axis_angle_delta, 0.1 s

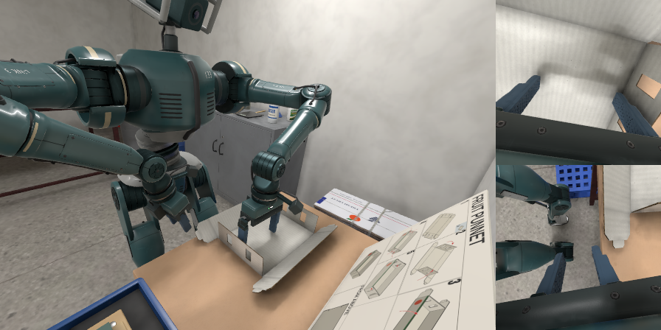R 245 -115 865, -5 37 -93, 99 15 1, 40. L 409 21 852, 0 0 -100, -3 -100 0, 110. Base. Camera 696 -374 1274, -61 68 -41, 72 69 9

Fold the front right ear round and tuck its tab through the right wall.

right position: 0.1 0.2 -0.1; rotation: 0.76 0.47 -0.45 0.6
left position: 0.3 -0.1 -1.4; rotation: 0.02 0.03 1.00 0.5
base: 0.0 0.0 0.0
